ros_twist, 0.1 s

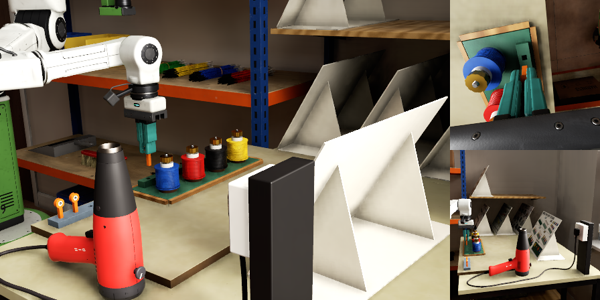R 706 -2 118, 0 0 -100, -100 1 0, 8. Base. Camera 1650 -905 484, -59 75 -28, 79 61 -3

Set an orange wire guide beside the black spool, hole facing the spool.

twist: {linear: {x: 0.004, y: 0.232, z: -0.001}, angular: {x: 0.00, y: 0.00, z: 0.00}}
gripper: {position: 0.000}
cmd_vel: {linear: {x: 0.000, y: 0.000}, angular: {z: 0.00}}
